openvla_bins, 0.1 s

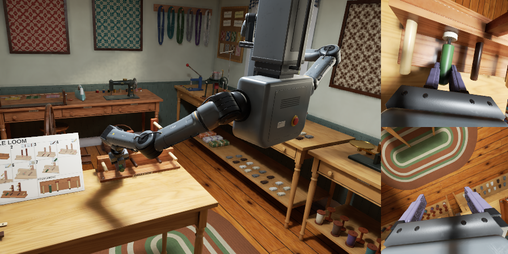R 490 -190 1881, -19 90 39, -24 -43 87, 94. L -385 220 1626, -7 70 72, 88 -29 37, 26. Base. Camera 836, 6 -94 -33

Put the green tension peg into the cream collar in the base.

128 128 128 128 128 128 255 127 127 130 128 128 128 0 128 128 128
